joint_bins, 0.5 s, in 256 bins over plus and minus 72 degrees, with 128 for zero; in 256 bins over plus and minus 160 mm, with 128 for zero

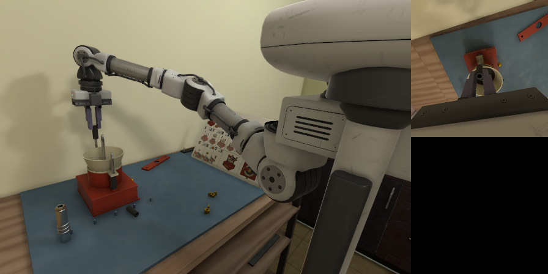R joints 10 112 -91 53 -72 102 47, 848 199 1156, 1 1 -100, -4 -100 -1, 15. Torso joints 677. Base. Camera 90 435 1362, 65 -69 -30, -71 -70 7

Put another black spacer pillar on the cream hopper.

129 126 128 131 127 126 129 0 128 128 128 128
